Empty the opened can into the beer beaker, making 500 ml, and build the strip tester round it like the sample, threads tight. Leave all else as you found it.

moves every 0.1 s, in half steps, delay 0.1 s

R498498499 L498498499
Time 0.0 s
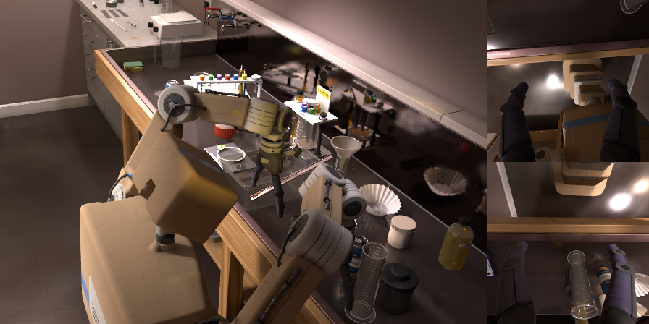C531 R568715480500600500456500590126t500426646i500574647e544644427 L531698541500600500544500410126t500575646i500426647e474636541

R506496492503502499500 L498500510496498498500
R517494481504506500500 L498502528494494495500
R540490461509514500500 L497508560484488491500
R565488440513522500500 L494516594476482485500
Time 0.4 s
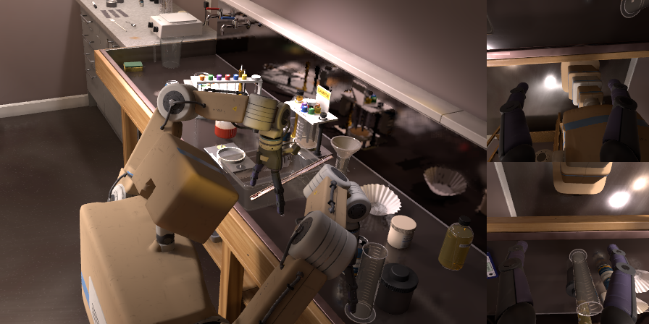C531 R571715478500600502459498591126t500426646i500574647e545644425 L532699545502600496547496412126t500575646i500426647e473636545

R580490422516526499500 L489530616473476483500
R583494410518530499500 L482544621472472485500
R575502402518530499500 L474554615474472486500
R571512394517532501500e524524399 L465564610475470487500
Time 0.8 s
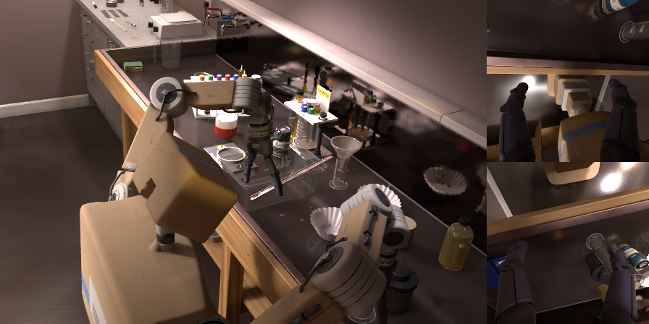C531 R588713461502599515478486596126t500426646i500574647e553646407 L530707569516596477560472425126t500575646i500426647e464644569

R561524391514532502500 L457574599476470489500
R555534389515532505500 L451584594477468492500e442590579
R544544390515530505500 L448586580481468494500
R534554392515530507500 L445586567482470496500
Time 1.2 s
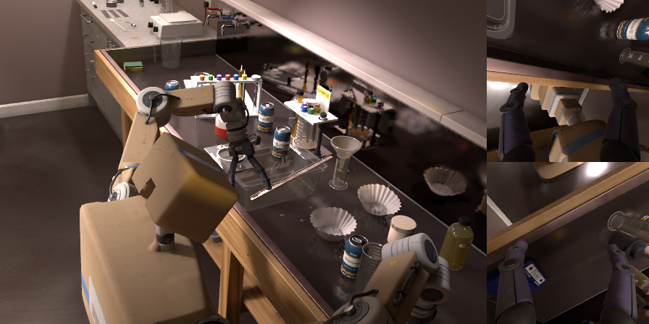C531 R601720439503596526501474596126t500426646i500574647e558653384 L521723590529589465572456447126t500575646i500426647e450661588

R521560395512530508500e504572409 L451572550486476498500e455572532
R513566400512530508500e497576415 L463550534490482498500
R504558423510524507500 L478538519496490500500
R502542452506516505500 Li500488497
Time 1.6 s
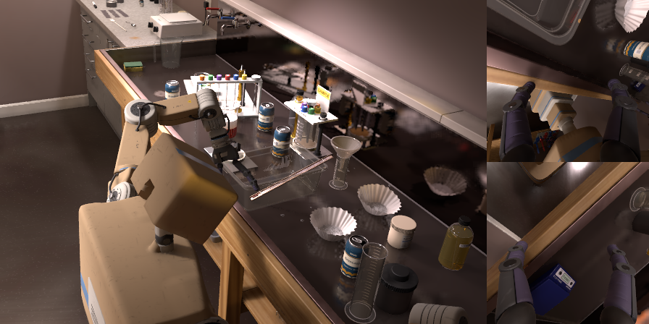C531 R605733417505593535523464591126t500426646i500574647e558667363 L513733599536586464579451462119t500574646i500439650e441674595

R498520479501508503500 Li500481495
Li500476493
Li500473492
R498494504500500500500 Li500469490
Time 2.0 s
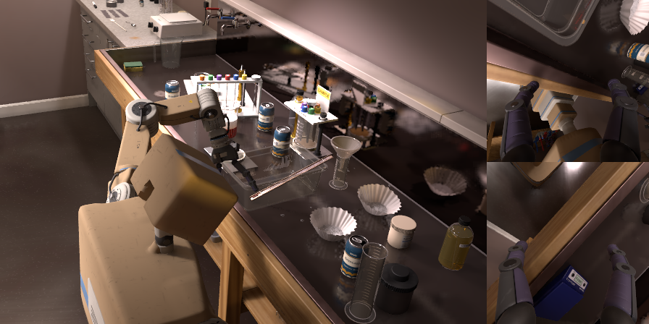C531 R605738413505593537528463589126t500426646i500574647e557673357 L512734600534587465580453463115t500574646i500443651e441674595

Li500467488
Li500464486
Li500462483
Li500460481
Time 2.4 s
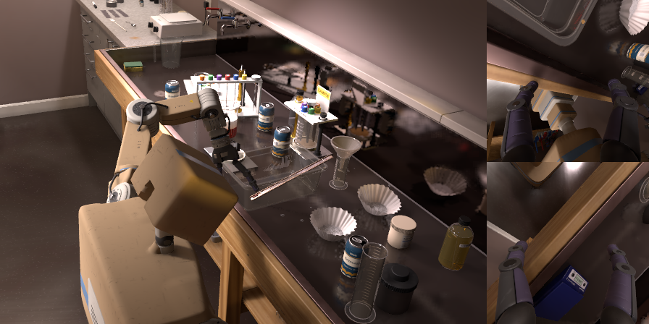C531 R606738412505593537528463589126t500426646i500574647e557673357 L513734600534587465580453463117t500574646i500441651e442673595

R496492505 Li500458479
R495490506 Li500457477
Li500456476
Li500455474
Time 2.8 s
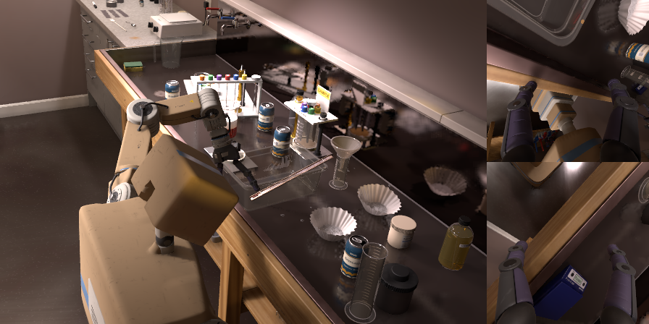C531 R605737413505593537528463589126t500426646i500574647e557673357 L513733599535587465580453463119t500574646i500439652e442673595

Li500453471
Li500452469
R496494505 L489532506i500452468
R497486503e503500499 L489526506i500453469e482526511
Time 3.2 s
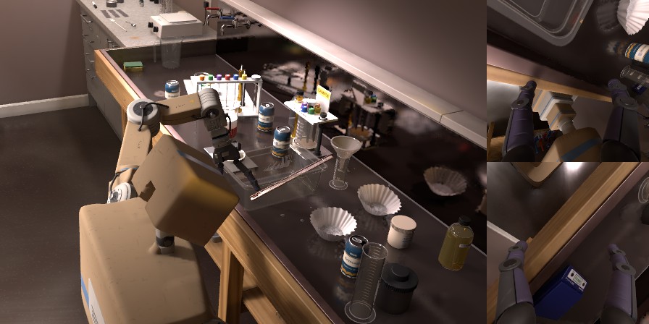C531 R605737413505593537528463589126t500426646i500574647e557673357 L513733599535587465580453463120t500575646i500438652e442673595

R497476503e507498499 L489516506i500454470e483520514
R497468503e510492498 L489500506i500456471e483506512
R496460500e507482499 L490484502i500467476e485492509
R497450497e507472503 L500454496i500502501e492474503
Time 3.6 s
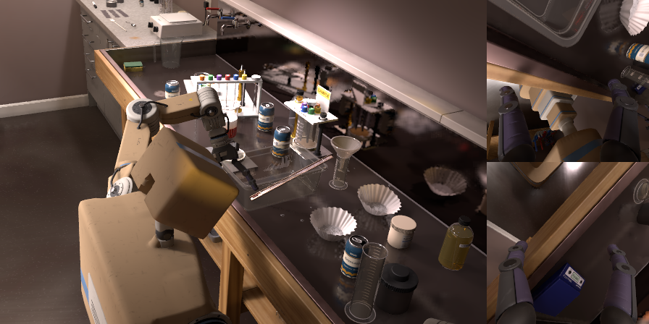C531 R605732414505593537528463589126t500426646i500574647e558672357 L512733601535586463580452464126t500575646i500402633e441674596

R498446495e508468506 L501440494i500519512e502464501
R499448497e507462508 L500442496i500521513e506460501
R498452499e506460507 L499448497i500514507e507458499
R498458499e504462506 L498458499i500505502e506462501
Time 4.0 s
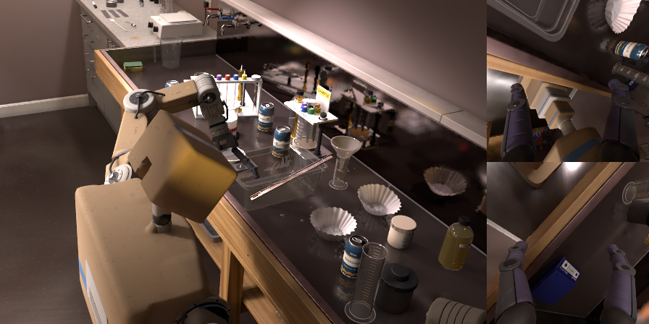C531 R605721413505593537528463589126t500426646i500574647e558665357 L512722600537585463579450464126t500575646i500421646e440667597

R497458501e504460506 L498458499i500500499e506462501
R498456499e502456505 L499456497i500497498e508462502
R498454499e502456505 L499452497i500496497e509460500
R498458499e502458505 L498456499i500496497e507462499
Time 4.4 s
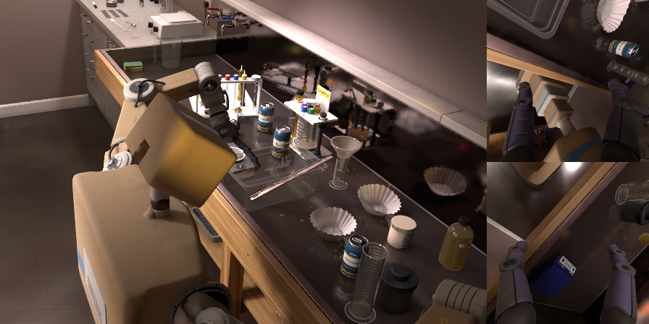C531 R605712413505593537528463589126t500426646i500574647e559656358 L512713600537585462578450464126t500574646i500428649e441659597

R498462499e503462503 L498460499i500495497e506464501
R498458499e503458503 L499458497i500495497e506460501
R496454498e503454503 L499454497i500495497e506458501
R496452498e502452505 L498452499i500495497e507454499
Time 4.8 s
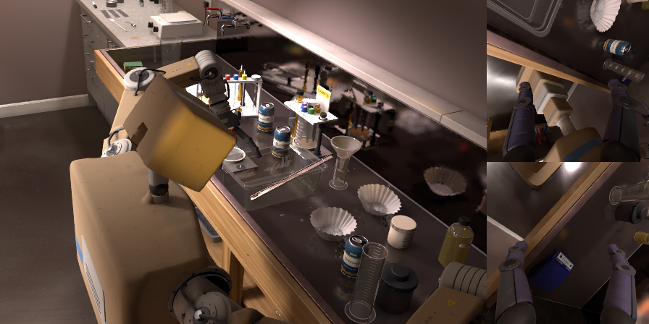C531 R605703414505593537528463589126t500426646i500574647e559648358 L512704600537585462578450464126t500574646i500428649e441650597

R496460498e503458503 L496458498i500495497e504460500
R498456499e502456505 L499456497i500495496e504458500
R498454499e502456505 L499454497e505456498
R498460499e502460505 L498460499i500499498e507460499
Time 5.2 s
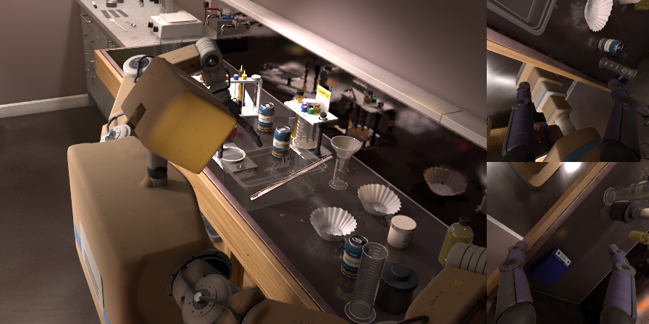C531 R605694414505593537528463589126t500426646i500574647e558638358 L512695600537585462578450464126t500574646i500427649e441641597

R498460499e502460505 L496460498e504460500
R498458499e504460506 L496458498e504460500
R498458499e503460503 L498458499e506460501
R496458498e503458503 L499458497e506458501
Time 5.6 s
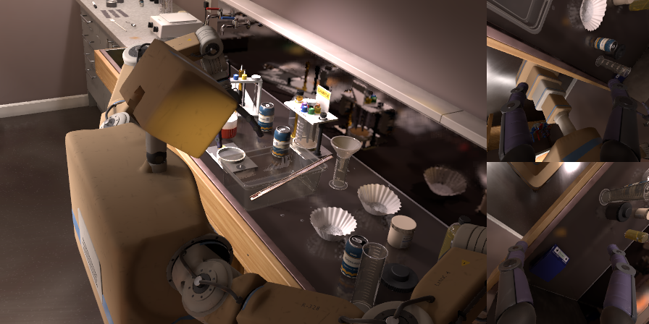C531 R605685414505593537528463589126t500426646i500574647e558630358 L512686600537585462578450464126t500574646i500426647e441633596

R496460498e503458503 L499460497e504460500
R499466497e503462503 L496466498e504462502
R499476497e503470503 L496476498e504472502
R498486499 L499486497e504484500
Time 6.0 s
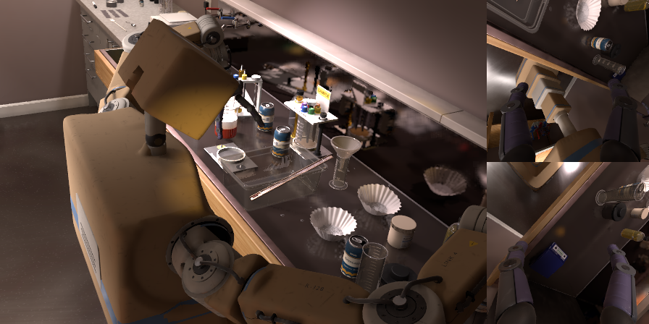C531 R605678414505593537528463589126t500426646i500574647e558620358 L512679600537585462578450464126t500574646i500426647e441623597

hold
R496496498
hold
L496496498
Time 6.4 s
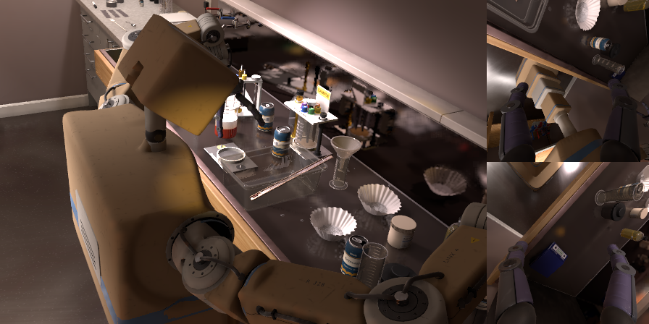C531 R605677414505593537528463589126t500426646i500574647e558619358 L512678600537585462578450464126t500574646i500426647e441622597

L496496498
E508500
E530500
E563499
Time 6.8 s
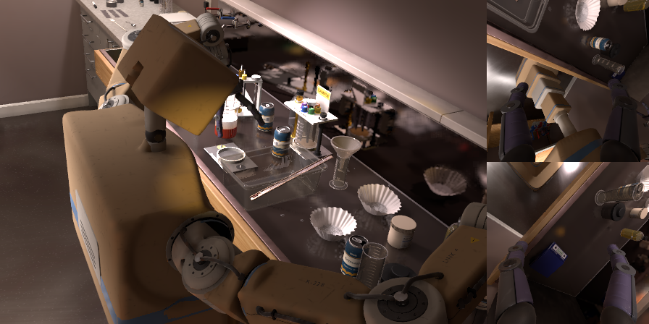C531 R605677414505593537528463589126t500426646i500574647e558619358 L512678600537585462578450464126t500574646i500426647e441622597

E597498
E623498
E634498
E630498
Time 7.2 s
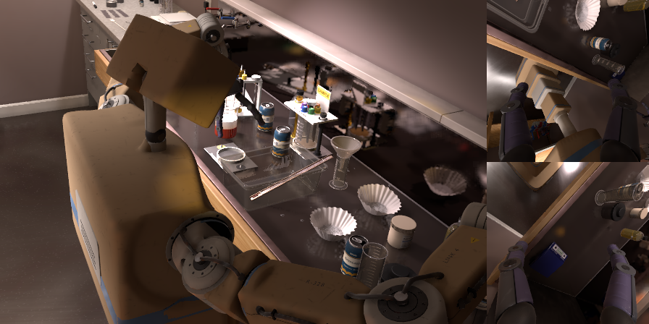C531 R605677414505593537528463589126t500426646i500574647e558619358 L512678600537585462578450464126t500574646i500426647e441622597

E609499
E576499
hold
hold
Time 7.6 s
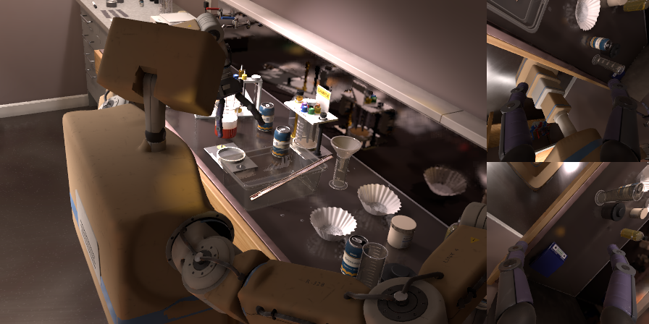C531 R605677414505593537528463589126t500426646i500574647e558619358 L512678600537585462578450464126t500574646i500426647e441622597

hold
hold
hold
hold
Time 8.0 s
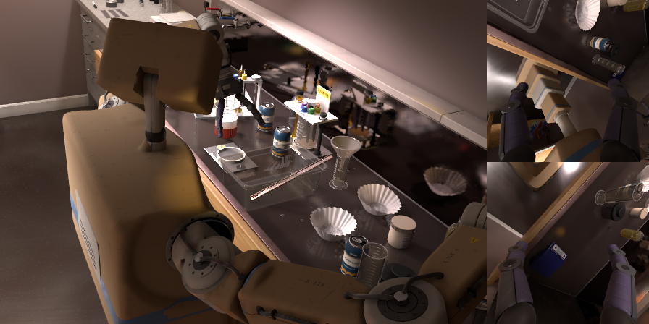C531 R605677414505593537528463589126t500426646i500574647e558619358 L512678600537585462578450464126t500574646i500426647e441622597

hold
R499498504499492496500t500512500i500488500
R501498512500484490500
R504500524498470482500t500511500i500489500
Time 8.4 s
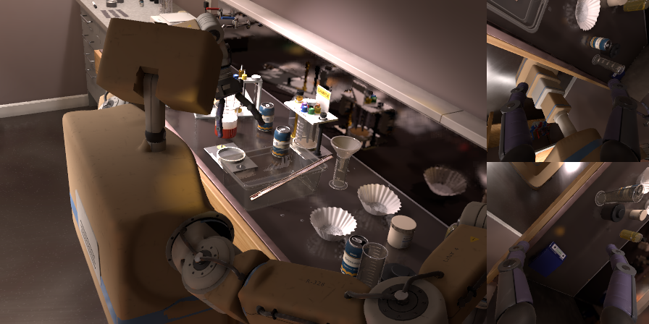C531 R606677415506593537522463590113t500435647i500564647e559619358 L512678600537585462578450464126t500574646i500426647e441622597

R504502534498456476500t500507499i500490499
R506502540497446470500t500506500i500496500e508490515
R506502542496444468500t500505500i500496500e508490517
R506502542496446468500t500499501i500495501e508492517
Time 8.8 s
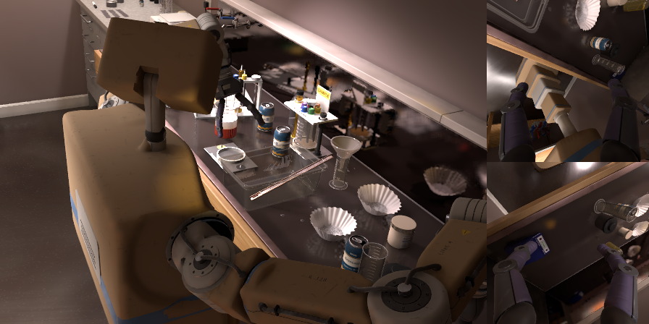C531 R607678423511592537481465592098t500443646i500557647e560618361 L512678600537585462578450464126t500574646i500426647e441622597

R506504542496446468500t500509502i500477500
R506502542494444467500t500502500i500498500
R508502539494446467500t500503499i500498499
R506504542492446467500t500498498i500510499
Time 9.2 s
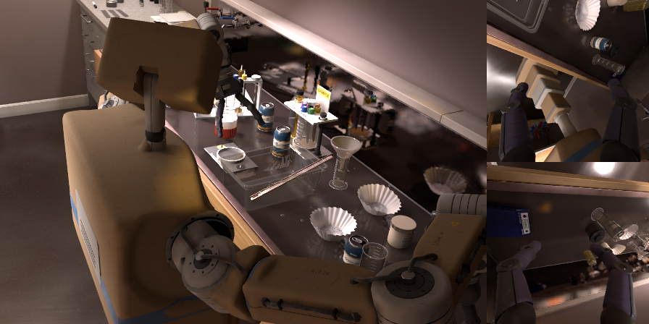C531 R610679432517591539439479577085t500447647i500548647e562617364 L512678600537585462578450464126t500574646i500426647e441622597

R504504542492446467500t500499499
R504504542492446467500
R504504540491446465500
R504502540489446466500
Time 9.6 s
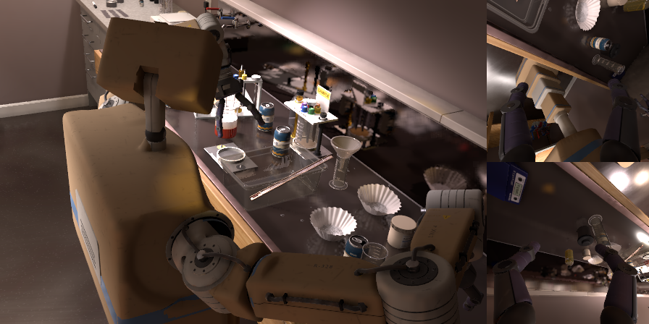C531 R611681441522589540414499551091t500446646i500553647e563617367 L512678600537585462578450464126t500574646i500426647e441622597

R504502542489448466500e508490525
R504504542489448464500e508490525
R502504543489448464500
R502502543489448464500
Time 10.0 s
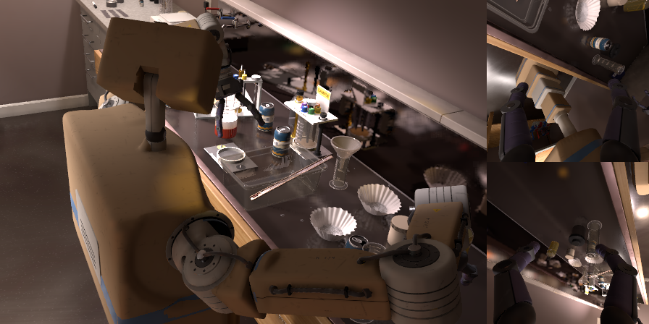C531 R612682450529586543404526514092t500446646i500554647e565615372 L512678600537585462578450464126t500574646i500426647e441622597

R503504545489450462500
R502504541489452462500
R501502537489456466500
R500502527491468473500
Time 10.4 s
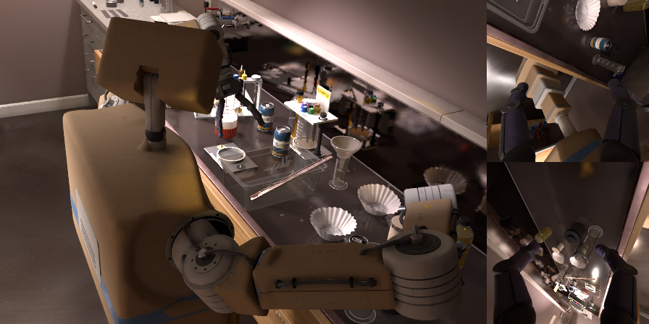C531 R613683460535581547417550476092t500446646i500554647e567615377 L512678601537585462578450464126t500574646i500426647e441622597

R500500516494480483500
R499498506
hold
hold
